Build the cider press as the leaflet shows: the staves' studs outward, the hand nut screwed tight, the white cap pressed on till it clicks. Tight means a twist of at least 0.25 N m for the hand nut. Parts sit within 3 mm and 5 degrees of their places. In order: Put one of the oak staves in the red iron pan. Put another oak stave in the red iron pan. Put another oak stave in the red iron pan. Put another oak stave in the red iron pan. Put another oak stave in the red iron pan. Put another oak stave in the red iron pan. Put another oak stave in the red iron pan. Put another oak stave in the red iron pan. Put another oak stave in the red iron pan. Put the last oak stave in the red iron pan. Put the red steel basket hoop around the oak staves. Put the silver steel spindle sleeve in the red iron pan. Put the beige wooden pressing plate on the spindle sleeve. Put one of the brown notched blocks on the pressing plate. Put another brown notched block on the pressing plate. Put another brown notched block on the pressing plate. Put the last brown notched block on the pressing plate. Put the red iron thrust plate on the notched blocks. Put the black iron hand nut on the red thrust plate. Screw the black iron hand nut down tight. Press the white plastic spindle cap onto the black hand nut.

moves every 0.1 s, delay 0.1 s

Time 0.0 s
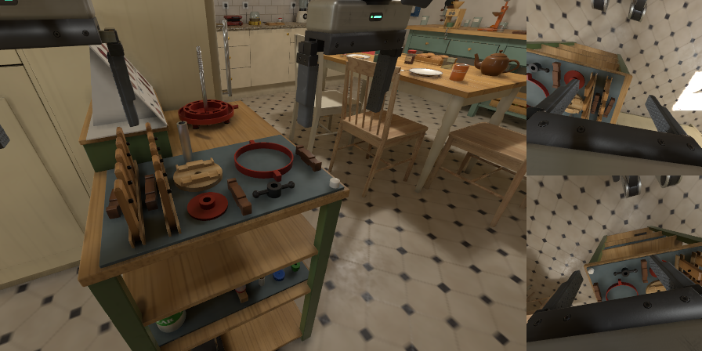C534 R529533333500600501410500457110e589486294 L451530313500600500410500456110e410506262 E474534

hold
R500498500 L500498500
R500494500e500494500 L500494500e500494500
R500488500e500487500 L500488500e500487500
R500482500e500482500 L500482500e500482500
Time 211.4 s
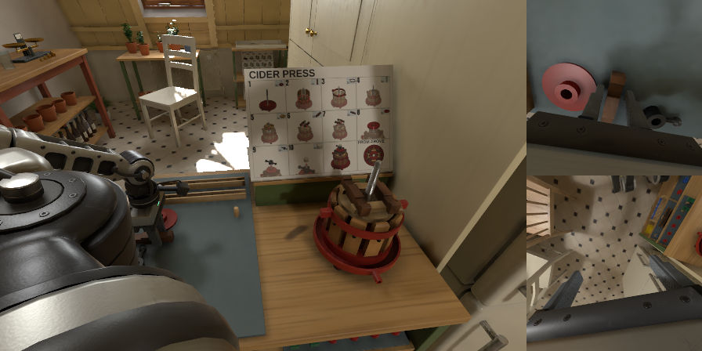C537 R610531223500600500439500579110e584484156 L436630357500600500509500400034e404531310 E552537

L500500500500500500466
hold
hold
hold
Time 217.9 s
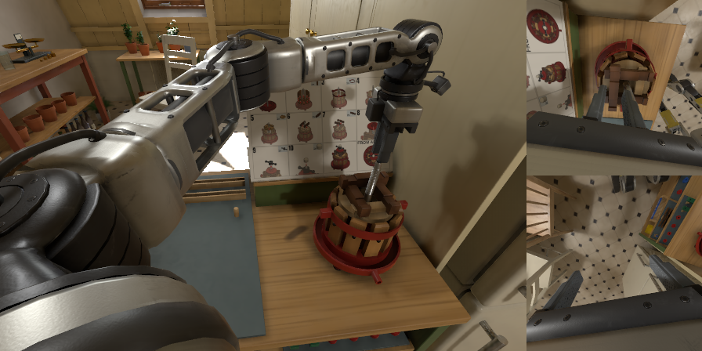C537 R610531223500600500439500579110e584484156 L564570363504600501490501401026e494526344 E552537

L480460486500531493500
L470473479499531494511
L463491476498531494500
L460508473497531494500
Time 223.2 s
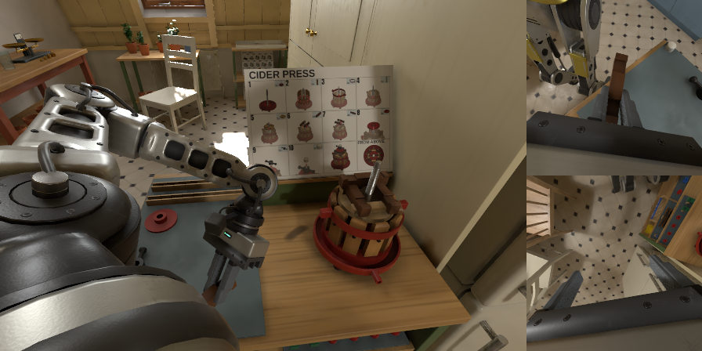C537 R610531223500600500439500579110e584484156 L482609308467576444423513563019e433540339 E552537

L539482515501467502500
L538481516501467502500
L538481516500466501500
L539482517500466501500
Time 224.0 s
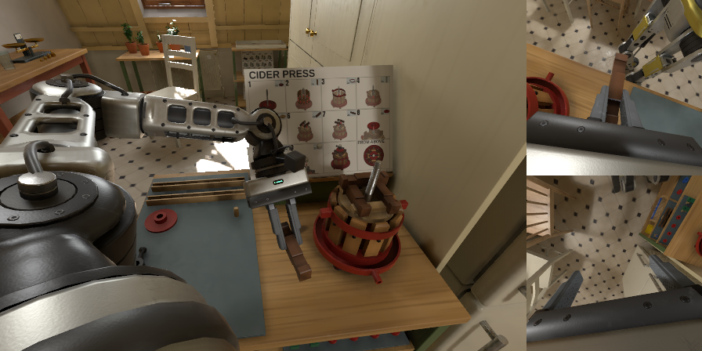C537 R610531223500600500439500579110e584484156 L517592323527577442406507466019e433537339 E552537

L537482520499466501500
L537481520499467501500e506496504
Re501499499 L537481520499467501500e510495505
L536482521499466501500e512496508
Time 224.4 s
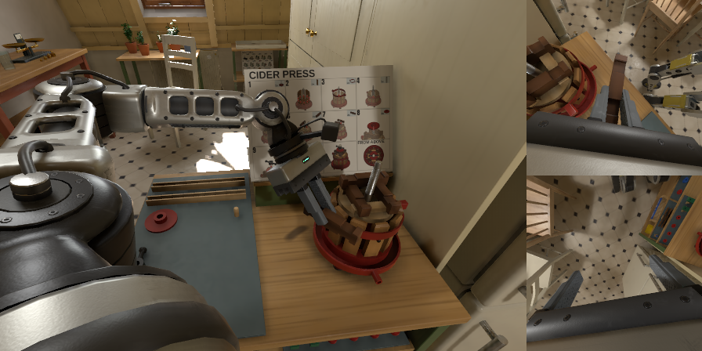C537 R610531223501600500439500579110e584484156 L534584331551577461436504424019e435537340 E552537

L536484522498466500500
L536486522498466500500
L535492522498467500500
L532500520499470500500
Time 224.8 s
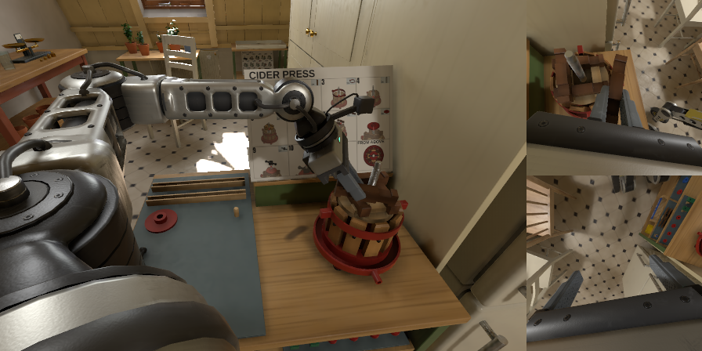C537 R610531223500600500439500579110e584484156 L550577341563577489482501402019e443535344 E552537

L520512513499481500500
L508520506500492500500
L501515502500497500500
L499505500
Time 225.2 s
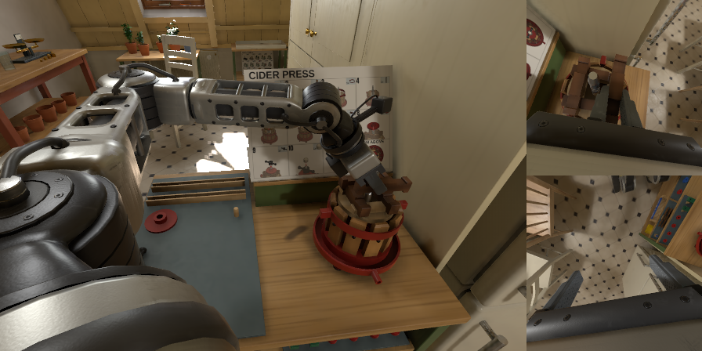C537 R610531223500600500439500579110e584484156 L559581347564577507512500401019e452536347 E552537

hold
hold
L500501500
L500502500500500499500
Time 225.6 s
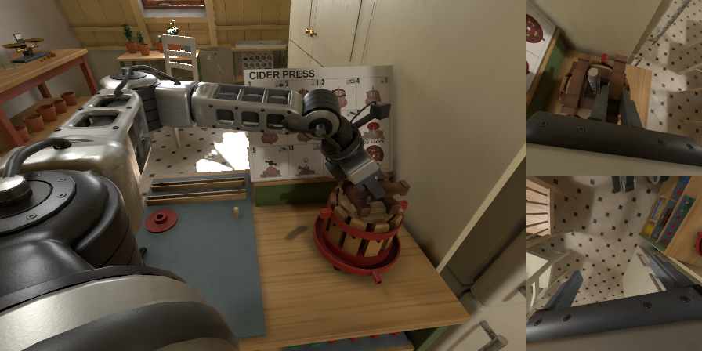C537 R610531223500600500439500579110e584484156 L559582347564577508513500401019e452537347 E552537

L500503500501500497500
L499503500501501496500
L499503500500501496500
L500504500
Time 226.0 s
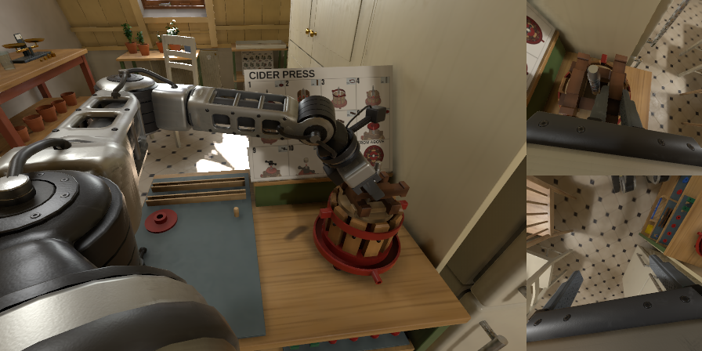C537 R610531223500600500439500579110e584484156 L559583347567574508512500401019e451537346 E552537

L500505500
L501504500
L500504500
L500505500
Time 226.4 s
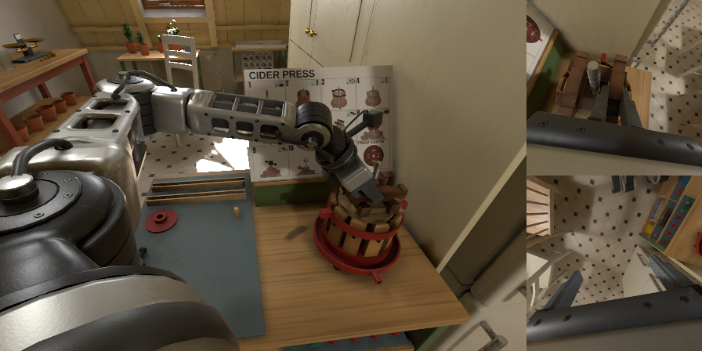C537 R610531223500600500439500579110e584484156 L559585347568573508512500401019e450538346 E552537

L500505501
L500505500
L500505500
L500504500
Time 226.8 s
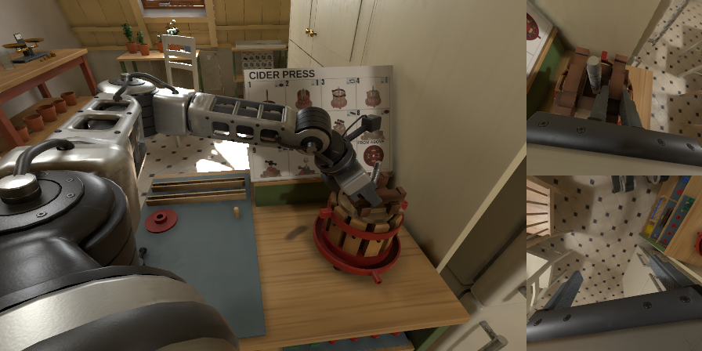C537 R610531223500600500439500579110e584484156 L559588347568573508512500401019e450539346 E552537

L500504500
hold
hold
L500501500500500500514
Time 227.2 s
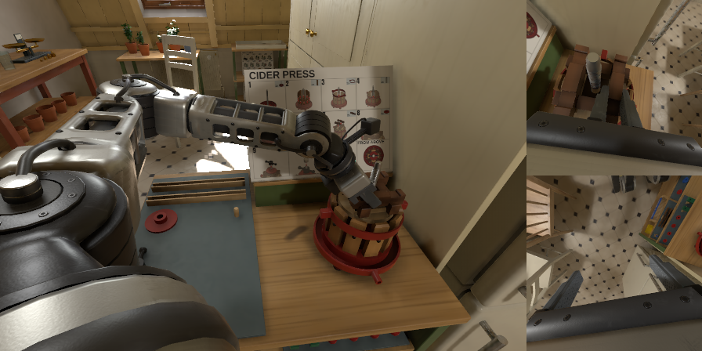C537 R610531223500600500439500579110e584484156 L559589347568573508512500401019e450539346 E552537

L500501500500500500505
hold
hold
L499498500
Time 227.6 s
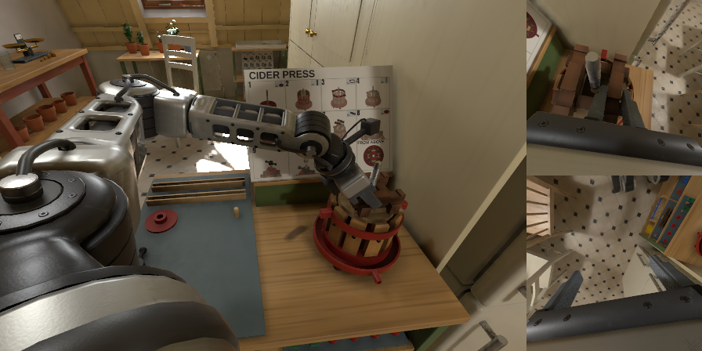C537 R610531223500600500439500579110e584484156 L559589347568573508512500401024e450539346 E552537

L496487500
L490475500500499501500
L476475503500493503500
L461484507499488506500
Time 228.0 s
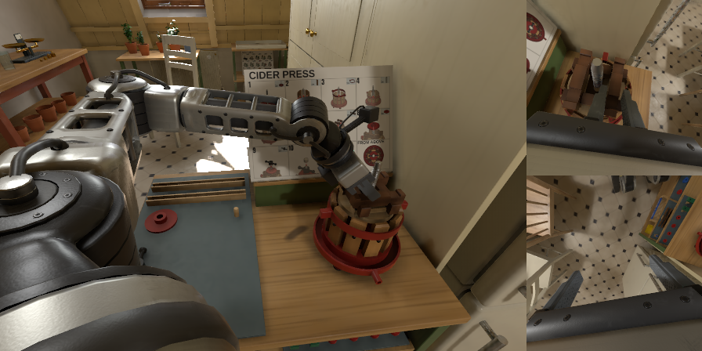C537 R610531223500600500439500579110e584484156 L556582347567574509514500401024e448538345 E552537

L451497511498485508500
L446508513497484509532
L445515513496483509500
L446518513496483509500
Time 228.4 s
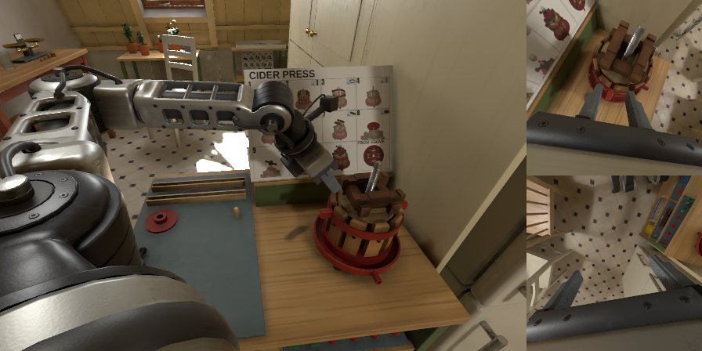C537 R610531223500600500439500579110e584484156 L534582352554581521536500407053e434535340 E552537

L446519513496483508500
L446520513495484508500e472498479
L446520512494484508500e475499479
L446519512494483507500e477499478
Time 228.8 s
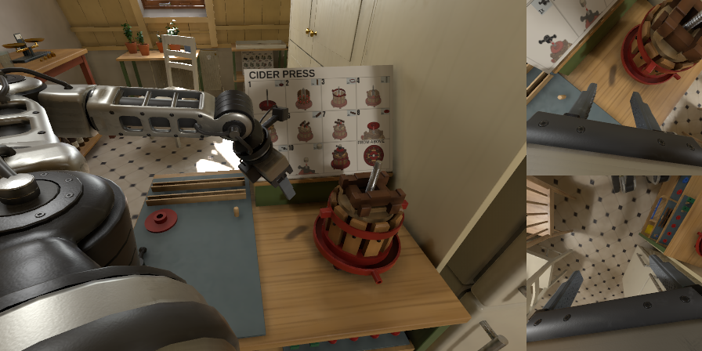C537 R610531223500600500439500579110e584484156 L509590358537589527559500419056e420533330 E552537

L447518511494483507500e480498479
L447519511494484507500
L447519511493484506500
L446519510493483506500
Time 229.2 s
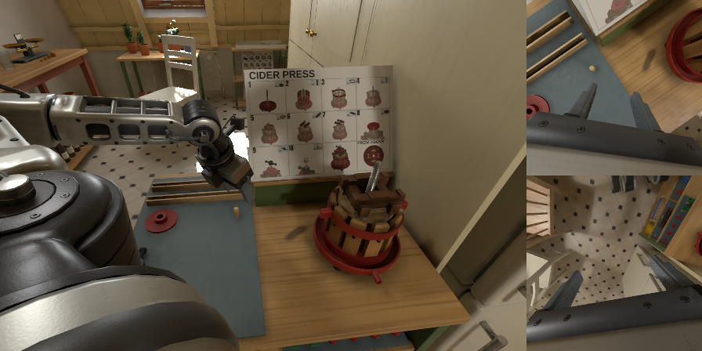C537 R610531223500600500439500579110e584484156 L486599363521594525578500437056e411533320 E552537

L447519510493483506500
L448518510492484505500e492499488
L448518511492484504500
L448518510492483503500
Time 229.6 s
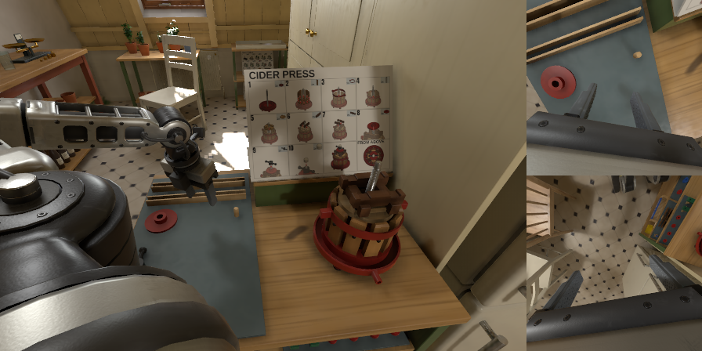C537 R610531223500600500439500579110e584484156 L462607368508598518591500459056e406531314 E552537

L448518509492484503500
L451517509492485503500
L457517508492486502500e502504504
L464517506494488501500
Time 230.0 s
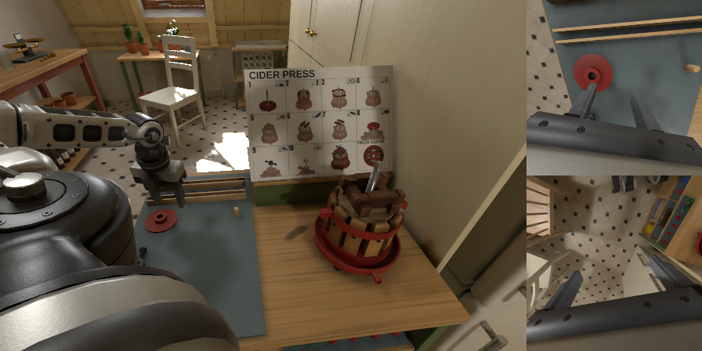C537 R610531223500600500439500579110e584484156 L440615372501600506598500482056e405530312 E552537

L475518504496491501500
L485518503498495501500
L494512502
hold
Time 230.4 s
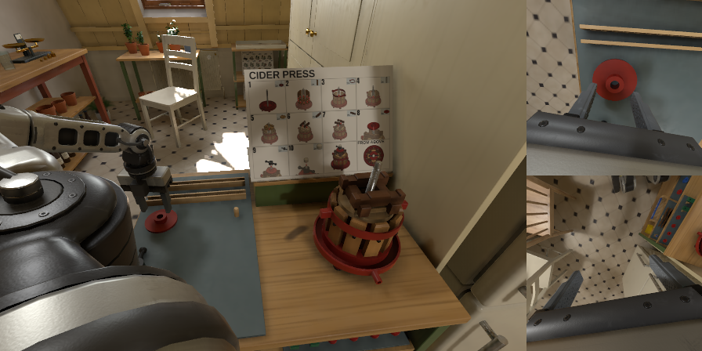C537 R610531223500600500439500579110e584484156 L430623374500600500600500494056e407532315 E552537

L500500500500500500500
hold
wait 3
L501500500
hold
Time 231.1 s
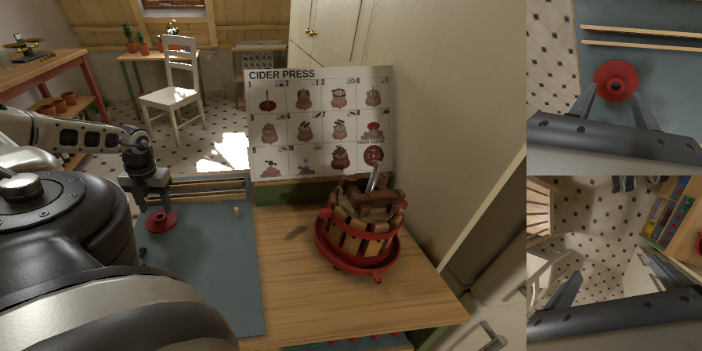C537 R610531223500600500439500579110e584484156 L430623374500600500600500494056e407532316 E552537

L501500500
hold
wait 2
L500510500
L501519501499500500500
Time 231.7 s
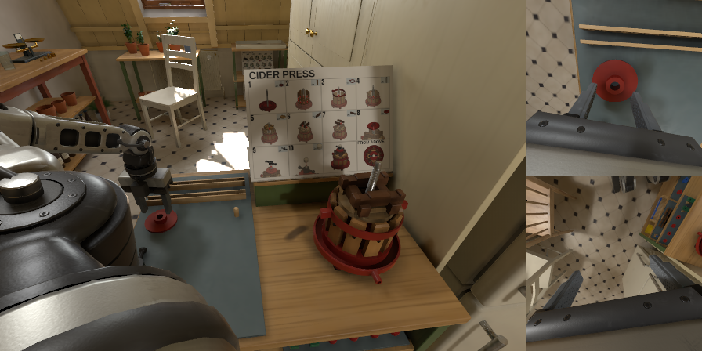C537 R610531223500600500439500579110e584484156 L430623374500600500600500494056e407532316 E552537

L501519501
L501514500
L500508500
hold
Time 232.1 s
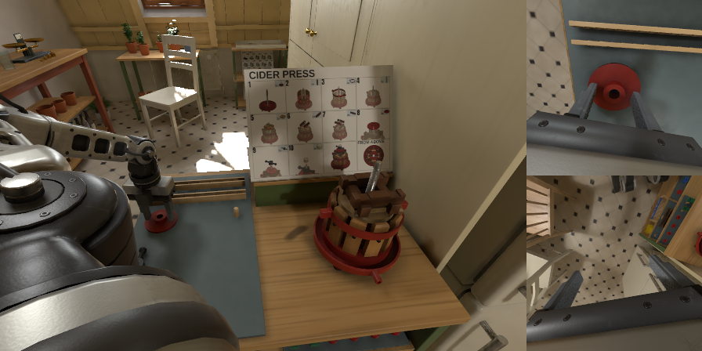C537 R610531223500600500439500579110e584484156 L431630374500600499600500494056e410533320 E552537

L500500500
L500500500500500500460
L500500500500500500460
L500500500500500500460
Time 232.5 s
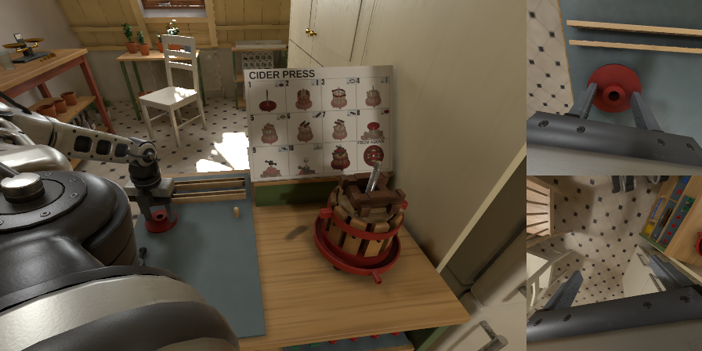C537 R610531223500600500439500579110e584484156 L430631375500600499600500494054e411533320 E552537

L500500500500500500490
L501497500500500500490
L503486499500501500490
L508473499500503500500e490498486
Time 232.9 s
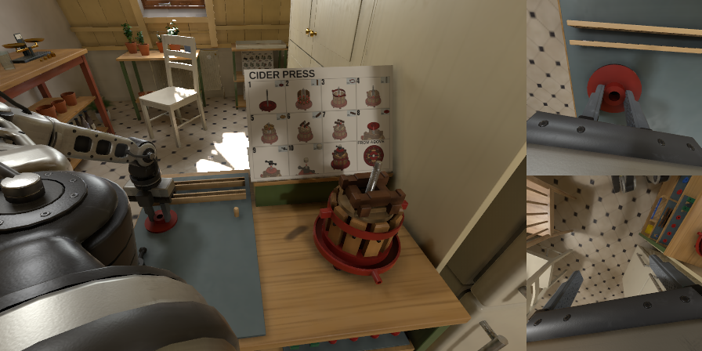C537 R610531223500600500439500579110e584484156 L431631374500600499600500494033e411533320 E552537

L520468497500506500500
L534469495500509500500
L543471494500510500500
L547473494500511500500
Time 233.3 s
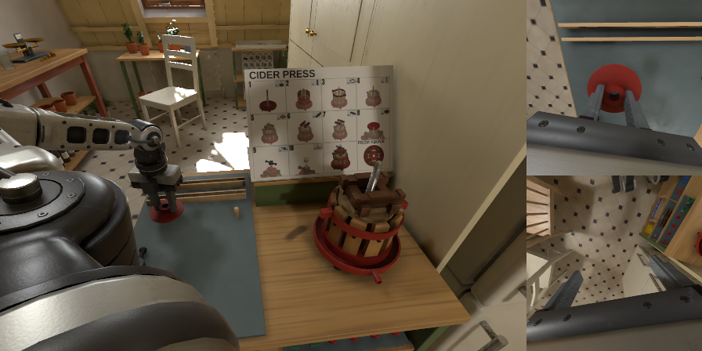C537 R610531223500600500439500579110e584484156 L439618373499600500599501485033e408532317 E552537

L549474493500511500500
L549475493500511499500
L549475493500511499500
L549474493500511500500
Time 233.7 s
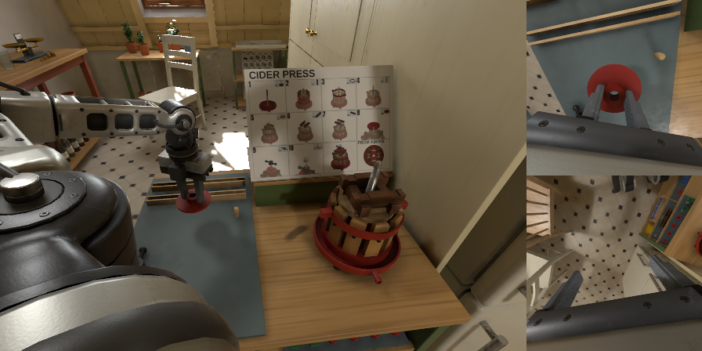C537 R610531223500600500439500579110e584484156 L461607370500600500595500468033e411532321 E552537

L549474493500511500500
L549474493499511500500
L549474493499512500500
L549475493500512500500
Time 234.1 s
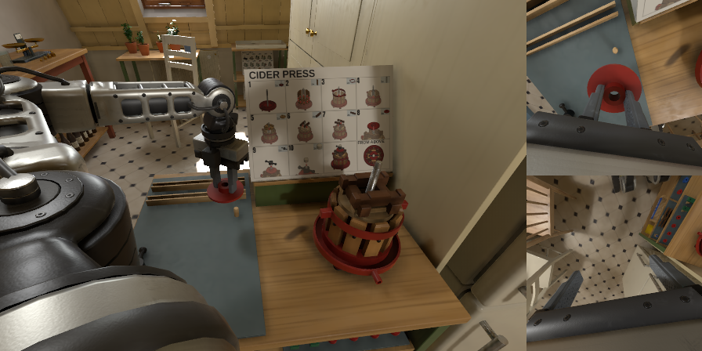C537 R610531223501600500439500579110e584484156 L482596367499600500588500453033e421533331 E552537

L549475493500511499500
L548474493500511499500
Re500500500 L548474493500511500500e540495520
L549474493500511500500e543493518
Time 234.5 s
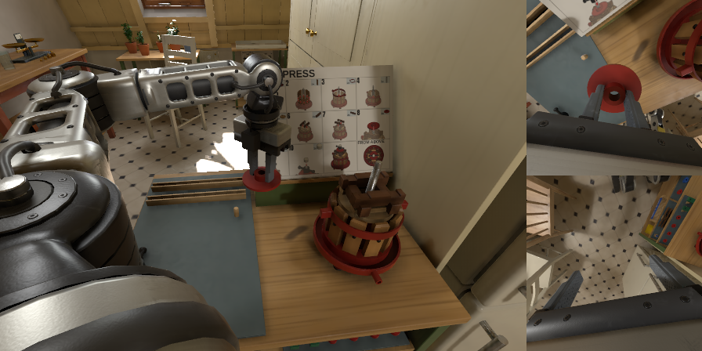C537 R610531223501600500439500579110e584484156 L504584363500600500578500437033e436535341 E552537

L549474493501511500500e544492514
L549475493500511500500e545492511
L549474493500511500500e549490508
L548474493500511499500e548488504
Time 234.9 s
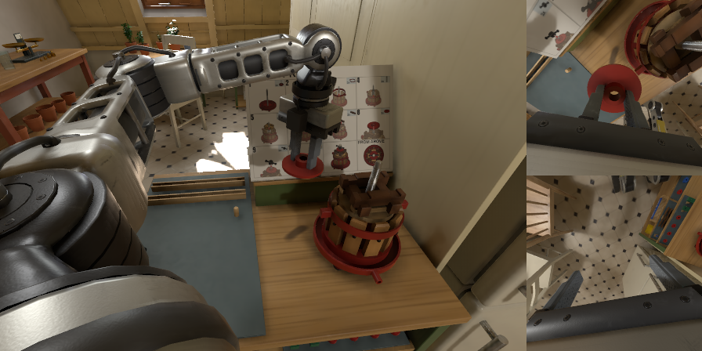C537 R610531223500600500439500579110e584484156 L526573360499600500566500425033e457531347 E552537

L548476493500511499500e549488500
L547479493500511500500e548488496
L544485493501509500500
L538493494501508499500
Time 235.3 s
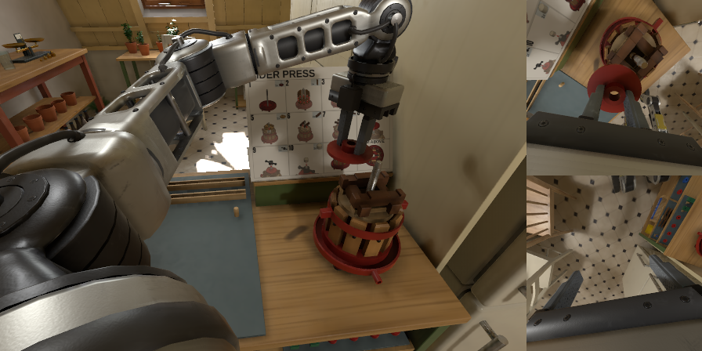C537 R610531223500600500439500579110e584484156 L547563357499600499552500415033e479526347 E552537

L526505497500506499500
L514514499500503500500
L505511500
hold
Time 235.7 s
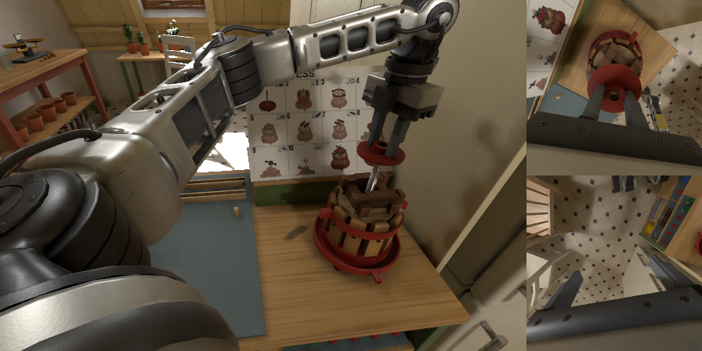C537 R610531223500600500439500579110e584484156 L560564355499600500544500410033e491525345 E552537

hold
hold
L500499500
L500500500
L501501500
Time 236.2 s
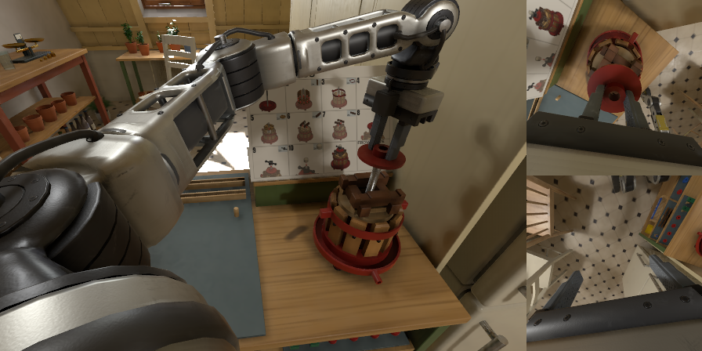C537 R610531223500600500439500579110e584484156 L560565355499600500544500410033e491526345 E552537

L501502500
L500503500
L500504500
L500504500501500499500
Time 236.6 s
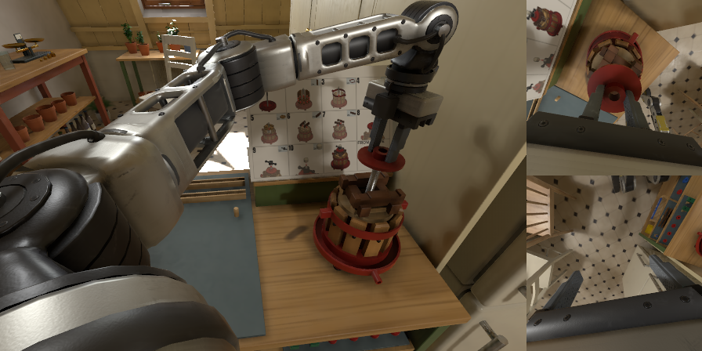C537 R610531223500600500439500579110e584484156 L560567355499600500544500410033e491526345 E552537

L500504499
L500504500500500500500
L500504500
L500504500
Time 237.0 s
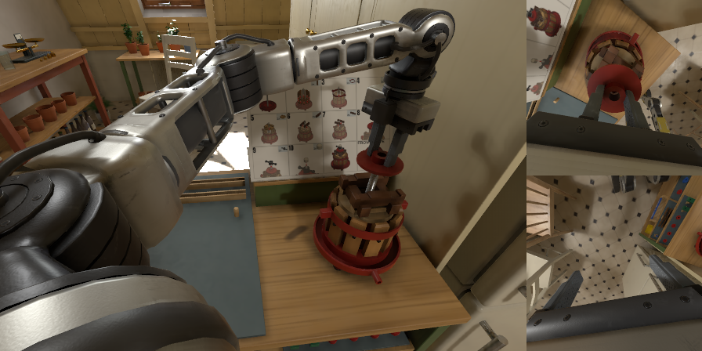C537 R610531223500600500439500579110e584484156 L560569355500600500544500410033e490528345 E552537

L499504500
L500504500
L500504500
L500504499
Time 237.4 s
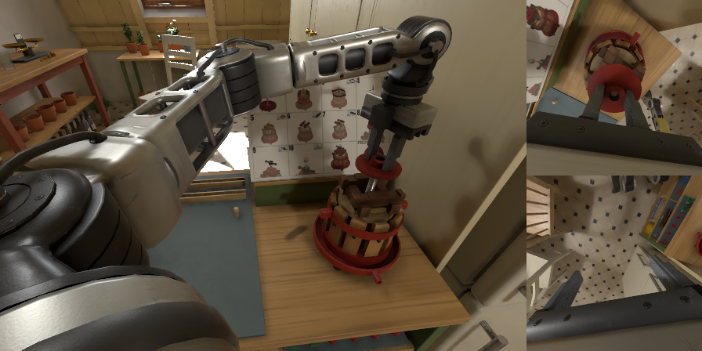C537 R610531223500600500439500579110e584484156 L560572355500600500544500410033e490529345 E552537

L500504499
L500505500
L500505500
L500504500
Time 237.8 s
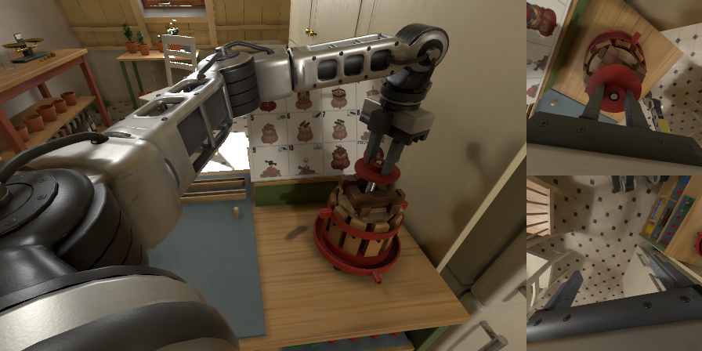C537 R610531223500600500439500579110e584484156 L560574355500600500544500410033e490530345 E552537

L500504500
L500504499
L500504499
L500504500
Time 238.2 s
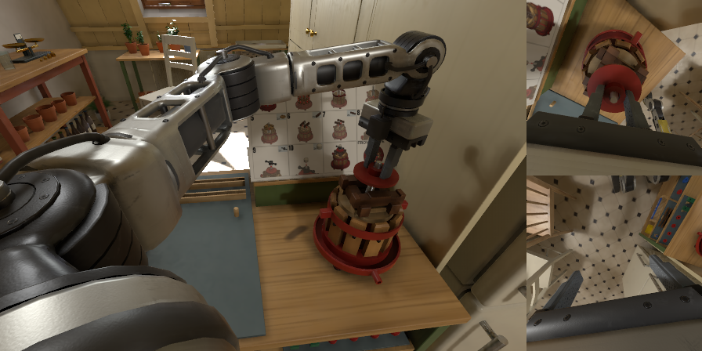C537 R610531223500600500439500579110e584484156 L560577355500600500544500410033e490531345 E552537

L500504500
L500504500
L499505500
L499505500
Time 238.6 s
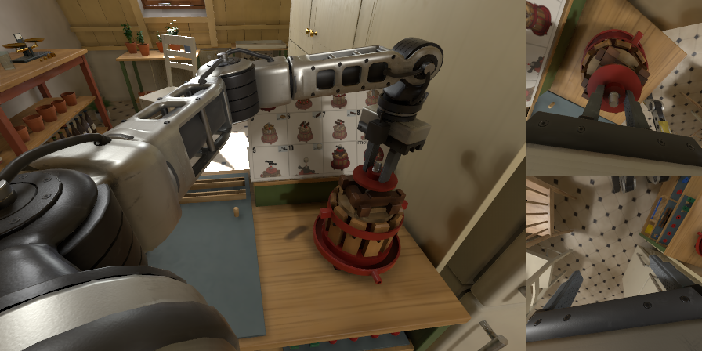C537 R610531223500600500439500579110e584484156 L560579355500600500544500410033e489532346 E552537

L500504500
L500504500
L500504500
L500504500
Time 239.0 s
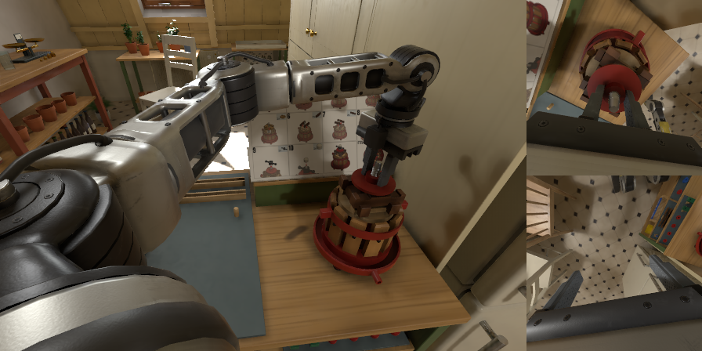C537 R610531223500600500439500579110e584484156 L560582355500600500544500410033e489533346 E552537

L500503499
hold
L500499500
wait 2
L500500500500500500514
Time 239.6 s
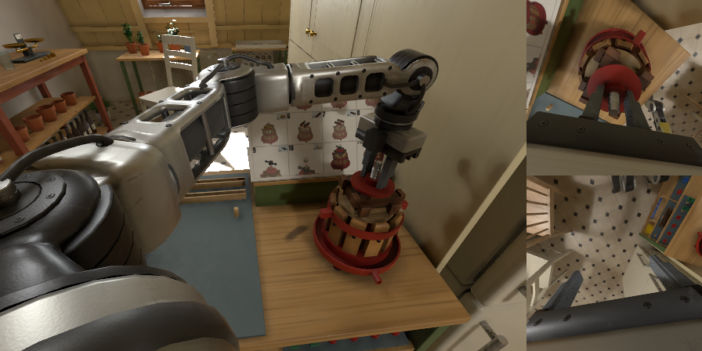C537 R610531223500600500439500579110e584484156 L560583355500600500544500410033e489534346 E552537

L500500500500500500513
hold
hold
L500493500
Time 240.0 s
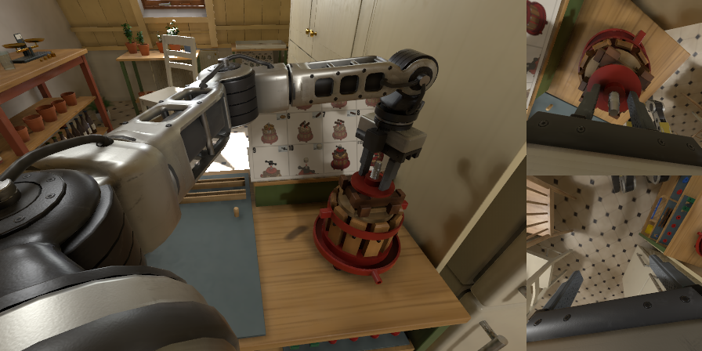C537 R610531223500600500439500579110e584484156 L560583355500600500544500410046e489534346 E552537

L499480499
L489477498500498500500
L471487496500493500500
L457500494500489500510
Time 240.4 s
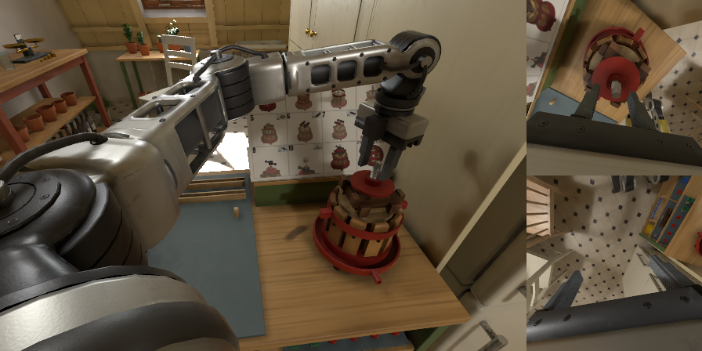C537 R610531223500600500439500579110e584484156 L557576354500600500547501412046e487531346 E552537

L452511493500487500500
L450517492499487500500
L450519492499487500500
L449519492500487500500
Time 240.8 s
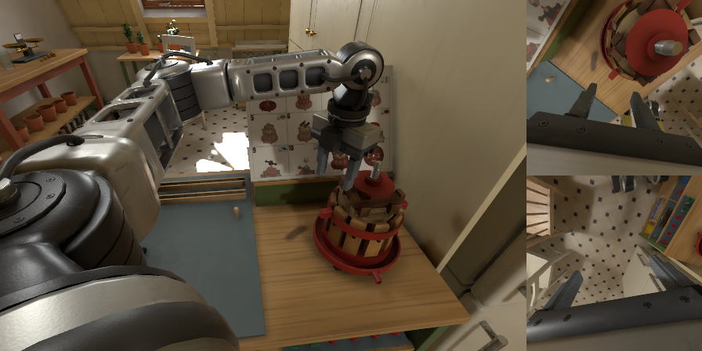C537 R610531223500600500439500579110e584484156 L535580351500600500563500422056e466533348 E552537

L449518492500487500500
L450518492499486501500
L450518492499486501500
L450518492499487500500
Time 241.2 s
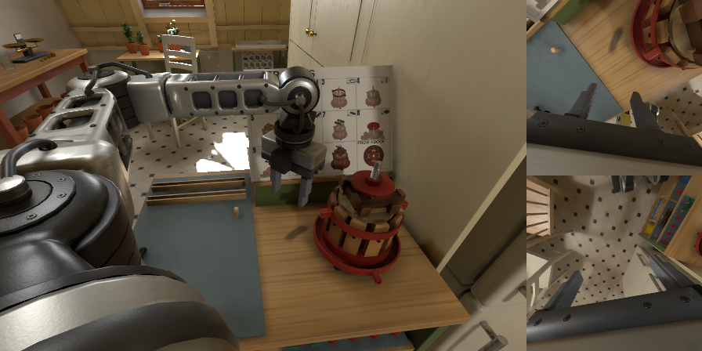C537 R610531223500600500439500579110e584484156 L513589348500600500578500437056e443536344 E552537

L450518492500487500500
L450518492500487500500
L450518493500487500500e458494466
L450518493499487501500e461494463
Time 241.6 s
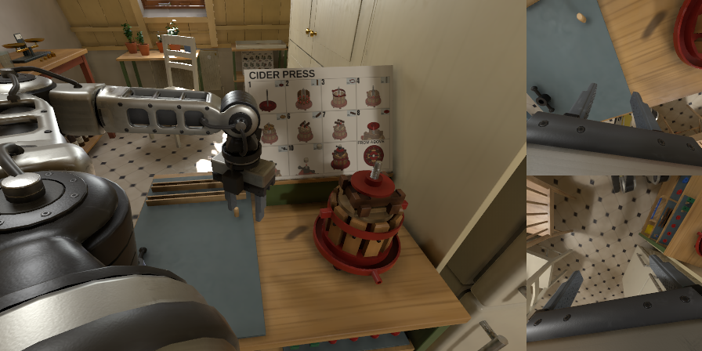C537 R610531223500600500439500579110e584484156 L490597345500600500589500454056e422534332 E552537

L450517492499487500500e466493460
L450517492500487500500e470491458
L450518492500487500500e475490458
L450518492500487501500e479489459
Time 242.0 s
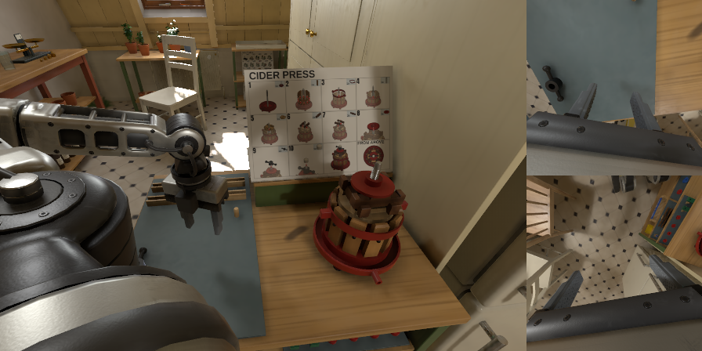C537 R610531223500600500439500579110e584484156 L468605341501600500596499474056e406530314 E552537

L450518493500487501500e484490462
L451517493500487500500e487493462
L451517493500488500500
L456517493500489500500
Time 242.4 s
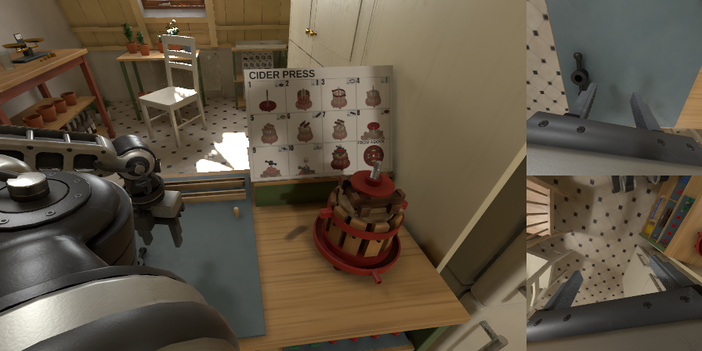C537 R610531223500600500439500579110e584484156 L446612338501600500600499493056e398526296 E552537

L462516494500489500500
L470517495500492501500
L481519497500495501500e498507495
L490515499e499507500
